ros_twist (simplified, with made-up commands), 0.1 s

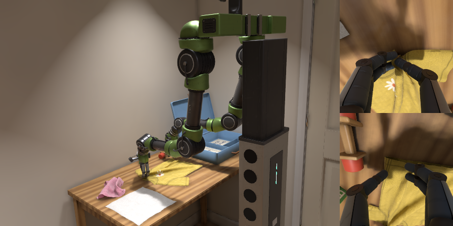R 581 -116 46, 0 0 -100, -92 -39 0, 34, tips 0 -26 145, 12 25 147, -12 25 147. L 533 175 27, 0 0 -100, 91 -42 0, 0, tips 0 5 140, 12 -7 143, -12 -8 144. Base. Camera -714 1196 782, 68 -69 -24, -72 -69 -5

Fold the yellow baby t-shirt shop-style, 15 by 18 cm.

right_twist: {linear: {x: 0.026, y: 0.013, z: -0.045}, angular: {x: -0.01, y: 0.01, z: 0.10}}
right_gripper: {position: 0.033}
right_thumb: {thumb_x: 0.000, thumb_y: 0.000, thumb_z: 0.000}
right_index: {index_x: 0.000, index_y: 0.000, index_z: 0.000}
right_middle: {middle_x: 0.000, middle_y: 0.000, middle_z: 0.000}
left_twist: {linear: {x: 0.000, y: 0.000, z: 0.000}, angular: {x: 0.00, y: 0.00, z: 0.00}}
left_gripper: {position: 0.000}
left_thumb: {thumb_x: 0.000, thumb_y: 0.000, thumb_z: 0.000}
left_index: {index_x: 0.000, index_y: 0.000, index_z: 0.000}
left_middle: {middle_x: 0.000, middle_y: 0.000, middle_z: 0.000}
cmd_vel: {linear: {x: 0.000, y: 0.000}, angular: {z: 0.00}}
